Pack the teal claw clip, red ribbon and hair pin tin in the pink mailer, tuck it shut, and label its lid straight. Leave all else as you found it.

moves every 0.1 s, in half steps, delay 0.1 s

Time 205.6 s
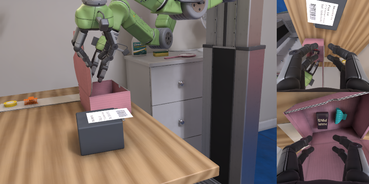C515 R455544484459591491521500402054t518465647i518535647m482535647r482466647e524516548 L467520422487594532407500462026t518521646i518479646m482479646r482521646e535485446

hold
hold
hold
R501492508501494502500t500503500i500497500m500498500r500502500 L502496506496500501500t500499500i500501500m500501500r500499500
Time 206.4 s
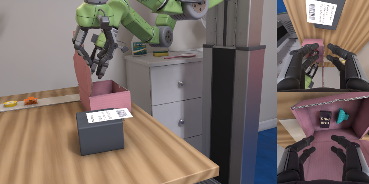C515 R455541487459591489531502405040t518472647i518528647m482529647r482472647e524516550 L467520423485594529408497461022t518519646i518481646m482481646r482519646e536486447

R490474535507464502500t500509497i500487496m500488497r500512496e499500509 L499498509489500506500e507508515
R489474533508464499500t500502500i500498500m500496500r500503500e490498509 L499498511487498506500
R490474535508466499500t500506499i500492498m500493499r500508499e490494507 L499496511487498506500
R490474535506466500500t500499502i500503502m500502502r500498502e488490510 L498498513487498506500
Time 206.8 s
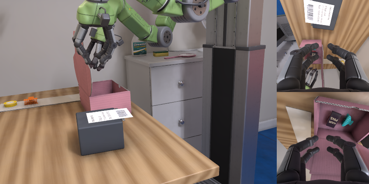C515 R452536494463591483555507417018t518482645i518516645m482518645r482483645e523516553 L466519424482596522408491461023t518520647i518481647m482481647r482519647e537489451

R489472533506464500500t500499501i500503501m500502501 L497498516489498506500
R489472533506464498500 L495496518489498506500
R489474533508464498500t500499500 L492498521487500506500
R489474533506464498500r500499500 L490496522487500506500
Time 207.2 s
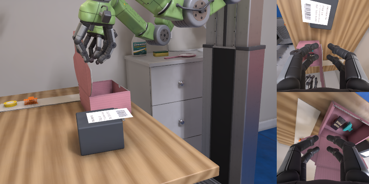C515 R450530501468592478575510434021t518481647i518519647m482519646r482482647e521514556 L465519427477596513409484461023t518520647i518481647m482481647r482519647e539492455

R487474531506464498500 L492496521491498505500
R486474530506464498500 L493496519498500501500
R486474530503464497500 L493498517507502496500
R485476526503464497500 L492498515513502494500
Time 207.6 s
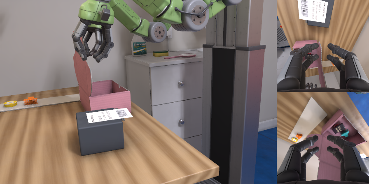C515 R447525507476594474590511457023t518481647i518519647m482519647r482481647e517510557 L463519431474596507410479462023t518520647i518481647m482481647r482519647e539495459

R481476521503462497500 L492498515515502493500
R478478516503464497500 L495496512513502494500
R476480512501464496500 L497496509513502494500
R474482504501464496500 L497498509513502494500
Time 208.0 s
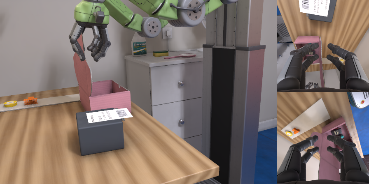C515 R443520512487595471598509484023t518481647i518519647m482519647r482481647e510503558 L461519434479596517409487462023t518520647i518481647m482481647r482519647e536491457

R473486496501464496500 L499496509513502494500
R474492490498464494500 L500496506511502494500
R474496483496464495500 L500498506510502497500
R474500479496466495500 L499498504508502498500
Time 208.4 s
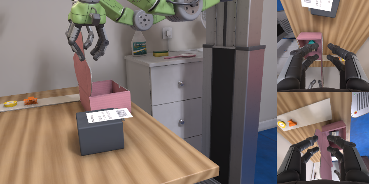C515 R438518511499595469599504511023t518481647i518519647m482519647r482481647e501495556 L460519436485595526408495462023t518520647i518481647m482481647r482519647e533487455

R478502478496468495500 L501498504506500498500
R486502481496476495500 L501496504506500498500
R492500488497484497500
R498498494 L503498503501500497500
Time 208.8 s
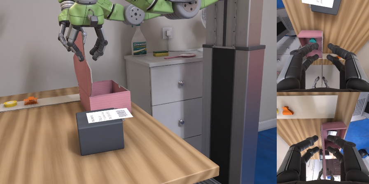C515 R433518506512594468594500534023t518481647i518519647m482519647r482481647e493488553 L459519437486594531407499463023t518520647i518481647m482481647r482519647e532485454

hold
hold
hold
hold
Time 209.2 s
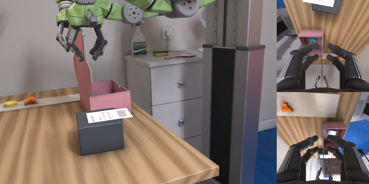C515 R432518505513594467593500537023t518481647i518519647m482519647r482481647e491488553 L459519437488594531407500463023t518520647i518481647m482481647r482519647e531484453

hold
L504496501
L506496500
hold
R504500501
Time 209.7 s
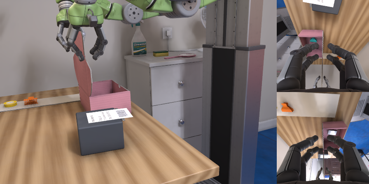C515 R432518505513594467593500537023t518481647i518519647m482519647r482481647e491488553 L460518437488594531407500463023t518520647i518481647m482481647r482519647e532484453

hold
hold
R503510497 L502510506
R504522492 L501522510
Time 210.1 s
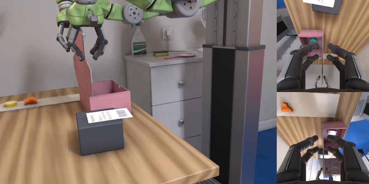C515 R432519505513594467593500536023t518481647i518519647m482519647r482481647e491488553 L460519437487594531407500463023t518520647i518481647m482481647r482519647e532484453

R505530490503498501500 L500530513
R507530489t500503500i500497500m500497500r500503500 L497532511501500502500t500496500i500503500m500503500r500497500
R507528489t500505500i500495500m500495500r500505500 L497530511t500494500i500505500m500505500r500495500
R506524494t500505500i500495500r500505500 L499524511t500494500i500505500m500505500r500495500
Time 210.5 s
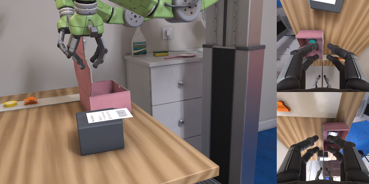C515 R433526503513594469593500537020t518482647i518518647m482518647r482482647e492491551 L459526439487594532407500463020t518518647i518482647m482482647r482518647e532488455

R505514496t500505500i500495500m500495500r500505500 L502514508500500500500t500494500i500506500m500506500r500494500
Rt500505500i500495500m500495500r500505500 Lt500494500i500506500m500506500r500494500
Rt500505500i500495500m500495500r500505500 Lt500494500i500506500m500506500r500494500
Rt500505500i500495500m500495500r500505500 Lt500494500i500506500m500506500r500494500
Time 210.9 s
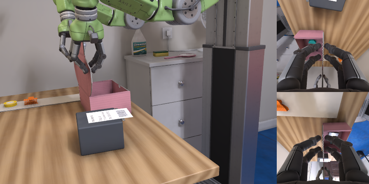C515 R433529502513594469593500537007t518489647i518512647m482512647r482488647e493494551 L458528441487594532407500463005t518510647i518489647m482489647r482511647e533490456

Rt500505500i500495500m500495500r500505500 Lt500495500i500506500m500506500r500494500
Rt500505500i500494500m500495500r500505500 Lt500497498i500505498m500504498r500496498
R505498503500506500500t500503498i500496498m500496498r500504498 L505498503500492500500t500492495i500512494m500511494r500489494
R509500501500516500500t500507496i500488494m500489495r500510495 L508498504500484500500t500487493i500519490m500518490r500482490
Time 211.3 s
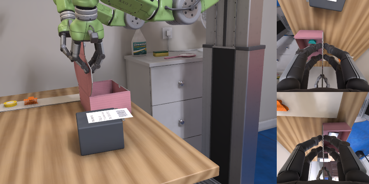C515 R433528502513594468593500537000t518493648i518508648m482509647r482492647e493493551 L458528441487594532407500462000t518507647i518492647m482492647r482508647e533490456

R511500503500526500500t500512493i500482490m500482490r500517491 L510498505500474500500t500486493i500519490m500519490r500482490
R516498503500534500500t500514493i500481490m500481490r500518490 L513498506500466500500
R516496503500538500500 L516498510500464500500r500483491
R518498503500538500500r500517491 L514496510501462502500
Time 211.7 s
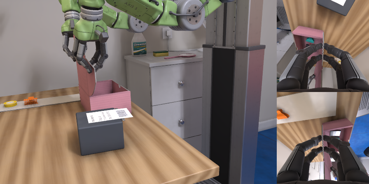C515 R435529502506594467599500516000t518493646i518507646m482508646r482494646e497497553 L460529442481594528417500444000t518507647i518493646m482493646r482506646e536494458

R517498501498538501500 L512498511501462502500
R516500499498540501500i500483491 L512500511502462499500
R516500499500540500500 L511500513502460499500
R516498497500538500500 L511498513501460502500
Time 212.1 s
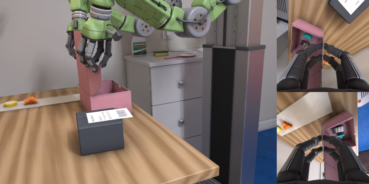C515 R438529503495594466599500487000t518493646i518507646m482508646r482494646e503503554 L462528443473594522437500423000t518507647i518493646m482493646r482506646e542500461

R516498497498538501500 L511498515501462502500
R518498496499538503500 L511498515501462502500
R518500496499538503500 L509500516499462504500
R520500496497538503500 L509500516499462504500
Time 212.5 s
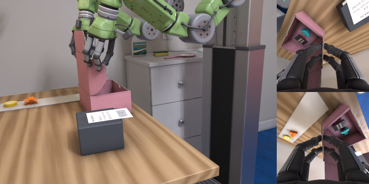C515 R441528502484594468592502460000t518493646i518507646m482507646r482494646e509507555 L464528446466593512462498408000t518507647i518493646m482493646r482506646e546506466

R520502496495540504500 L510502518502462506500
R519502494495538506500 L510502518500462506500
R519502494494538506500 L510502518499462509500
R519504494494538506500 L510502518499462511500
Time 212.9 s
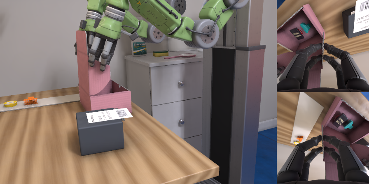C515 R444529501472592472576503435000t518493646i518507646m482507646r482494646e516511555 L465529448460592501490497401000t518507646i518493646m482493646r482507646e552510471

R522504495492536509500 L512504519500464513500
R523506495491536511500 L512506519500464513500
R523508495490534514500 L512508519499464517500
R524510497488532514500 L515510520498468520500
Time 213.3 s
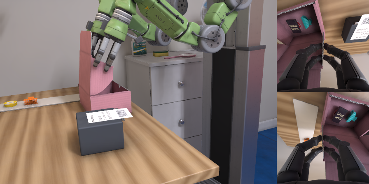C515 R448530500459588476555503417000t518493646i518507646m482507646r482494646e523515557 L468530452453588489518497402000t518507646i518493646m482493646r482507646e559515477

R527514498485530519500 L519514521497470524500
R528516502483526524500 L521518519496474528500
R529520505482516529500 L524522517494484533500
R530526509483508533500 L526526515488492535500
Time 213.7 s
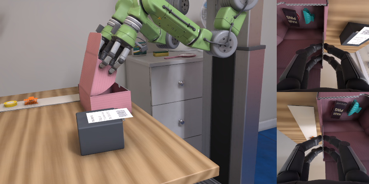C515 R453533500441577477536500407000t518493646i518507646m482507646r482494646e534519564 L471533455441577476538500408000t518507646i518493646m482493646r482507646e572520483

R528528510484504535500 L527530512486496536500
R524528509485500532500 L525528511486500534500t500490495i500514493m500514493r500487494
R519522507488500527500 L519524508490502526500t500496498i500505498m500505498r500496498
R512514505491500518500 L512516505493502519500t500501500i500499500m500499500r500501500
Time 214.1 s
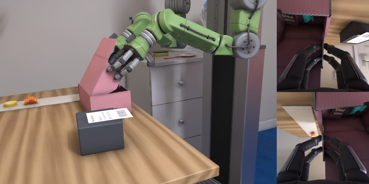C515 R458538502424559471535498406000t518493646i518507646m482507646r482494646e547522579 L476538458425558468540501408000t518507647i518493646m482493646r482507646e594523487

R506508500497500509500 L505510503497500509500t500501500m500499500r500501500
Lt500501500i500498500m500498500r500501500
Lt500502500i500498500m500498500r500502500
R500498500 Lt500505499i500494500m500494500r500505499
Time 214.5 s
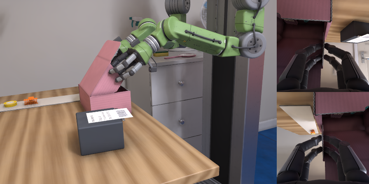C515 R459540502421553470534498406000t518493646i518507646m482507646r482493646e549521584 L477539458422553467540502408003t518510647i518492646m482491646r482510647e600523488

Lt500511499i500489500m500490500r500512499
Lt500511499m500491500r500510500
Lt500506500r500506501
R503498501498500501500 L508494504t500501500
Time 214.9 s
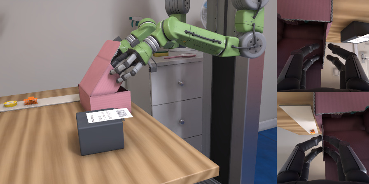C515 R458540502421553470535498406000t518493646i518507646m482507646r482494646e549521584 L476539458422553467540502408024t518521646i518482646m482482646r482519646e600523488

L525484511498502501500t500498500
L537474518494506500500
L539472523486512494500
L535476525478518490500
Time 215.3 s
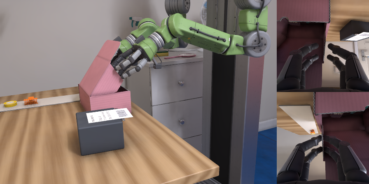C515 R458540502421553470535498406000t518493646i518507646m482507646r482494646e549521584 L482536461421553468537498407024t518520646i518480646m482480646r482520647e604523488

R500500500 L529478524474524490500
L524480524472524490500
L522482522474524490500
L522482522474524490500
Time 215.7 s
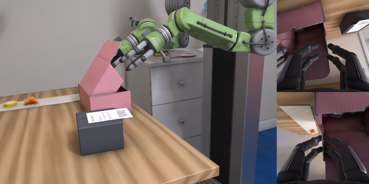C515 R458540502421553470535498406000t518493646i518507646m482507646r482494646e549521584 L488531466420553471520477405024t518520646i518480646m482480646r482520647e611521488

L518478524474524491500
L516476524474524490500
L514474523474524490500
L510472524474524490500e502492493
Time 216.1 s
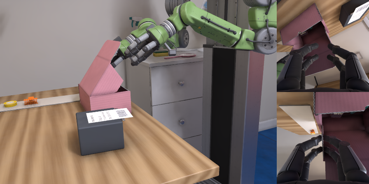C515 R458540502421553470535498406000t518493646i518507646m482507646r482494646e549521584 L492527471419554475500458409024t518520646i518480646m482480646r482520647e614520487

Re501496502 L506472525474524490500e496492493
Rt500514493r500516492 L503470524472524490500
L499468523472524490500
L495466523474524490500
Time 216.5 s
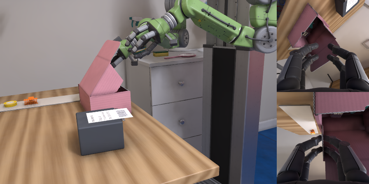C515 R458540502421553470535498406000t518493646i518507646m482507646r482494646e549521584 L493520476419555478481440422024t518520646i518480646m482480646r482520647e613519485

L492468521474522490500
L487470519474522490500
L483470518474524490500
L480472515474524490500
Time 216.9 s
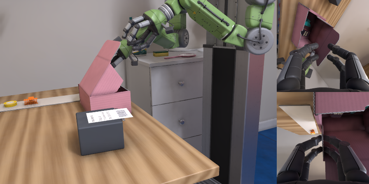C515 R458540502421553470535498406000t518493646i518507646m482507646r482494646e549521584 L490514481420557481464429440024t518520646i518480646m482480646r482520647e606520485

L473476513474524490500
Re501502502 L470478510474524490500e447492506
L468476506474524490500
L472480505476520491500
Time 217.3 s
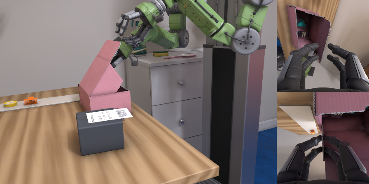C515 R458540502421553470535498406000t518493646i518507646m482507646r482494646e549521584 L484509483421560483449422463024t518520646i518480646m482480646r482520647e595519486

L480486504484514495500
L489490504491510497500
hold
hold
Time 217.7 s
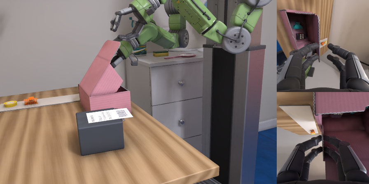C515 R458540502421553470535498406000t518493646i518507646m482507646r482494646e549521584 L480506484422561485443421477024t518520646i518480646m482480646r482520647e587518487

hold
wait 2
L501500502
hold
hold
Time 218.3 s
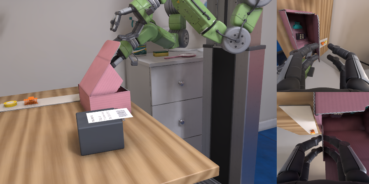C515 R458540502421553470535498406000t518493646i518507646m482507646r482494646e549521584 L480506484422561485443421477024t518520646i518480646m482480646r482520647e586518487

Re499514498 L501514497497498503500e504516501
Rt500517491i500480490m500478488r500520490 L496530495495498506500
Rt500518490i500479489m500478487r500520489 L487538492
Rt500513493i500484492m500483491r500516492 L480536490t500498500i500503500m500503500r500497500
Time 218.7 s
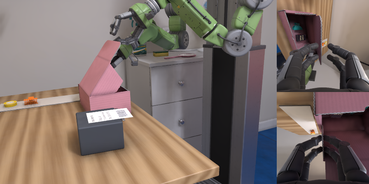C515 R458540502421553470535498406000t518493646i518507646m482507646r482494646e549523584 L479510483421559483445420478024t518520646i518480646m482480646r482520647e588521487

Rt500504498i500494498m500494498r500505498 L478534490t500496500i500505500m500505500r500495500
Rt500499500i500501500m500501500r500499500 L483526493r500495500
Rt500499500m500501500r500499500 L492514496t500496500i500505500m500505500r500495500
Rt500499500i500502500m500502500r500498500 L499502498t500496500i500505500m500505500r500495500
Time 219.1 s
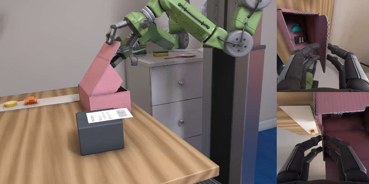C515 R458540502421553470535498406000t518491646i518508646m482509647r482492646e549523584 L474517481421559483445420478016t518516646i518485647m482485647r482516647e589521487

Rt500498500i500502500m500502500r500498500 Lt500496500i500505500m500505500r500495500
Rt500495500i500506500m500505500r500494500 Lt500496501i500505500m500505500r500494500
Rt500490500i500510500m500509500r500491500 Lt500496501i500505500m500505500r500499500
Rr500492500e501492502 Lt500495500i500505500m500505500e500502500
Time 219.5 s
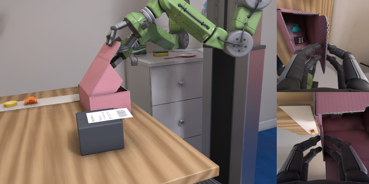C515 R458540502421553470535498406008t518487647i518512646m482512647r482488646e549523584 L474517481421559483445419478005t518511647i518490647m482490647r482511647e589522487

Rt500495500 Lt500494500i500505500m500505500r500501499
Rt500499500r500497500 Lt500496498i500505498m500504498r500493497
Rt500501500 Lt500490495i500514493m500512493r500483493
R504496501 Lt500484491i500522487m500520488r500476489
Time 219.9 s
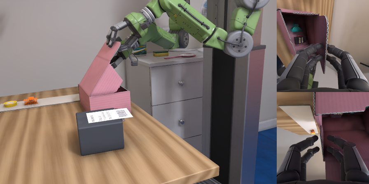C515 R458540502421553470535498406022t518480647i518519646m482519647r482481646e549522584 L474517481421559483445419478000t518509647i518493647m482494646r482511646e589522487

R517488507 Lt500483491i500523486m500521488r500476488
R530478516502498499500
R527474533508492499500 L500498500497500505500
R512478551514484498500 L500496500495500510500
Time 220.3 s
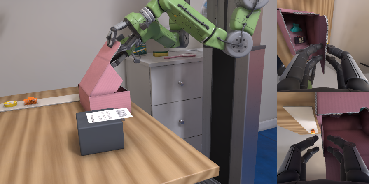C515 R462537504421554469536499407021t518481647i518519646m482519647r482481646e550521587 L474517481421559483445419478000t518507646i518494646m482495645r482509646e588522487

R491486557520476496500 L500496500495500512500
R475488554522472497500 L498496501495500512500
R467488540524472497500
R464486524524472497500
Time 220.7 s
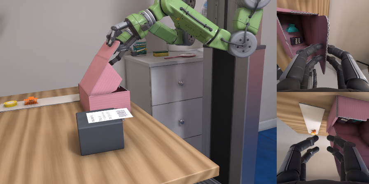C515 R460534516429561464552511415021t518481647i518519646m482519647r482481646e558519589 L473516481417552481451415480000t518508646i518494646m482495645r482509646e592522487

R463484510524470497500
R463482503526470496500
R461482498526472496500
R462482493526472496500
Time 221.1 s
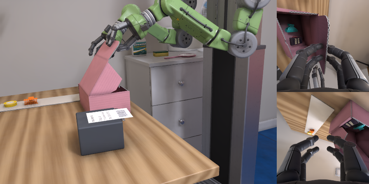C515 R452531518439570461570523432021t518481647i518519646m482519647r482481646e552520578 L473516481417552481452415480000t518508646i518494646m482495645r482509646e592522487

R464482486524470497500
R463482482524470497500
R464488474526472496500
R464492467526472496500
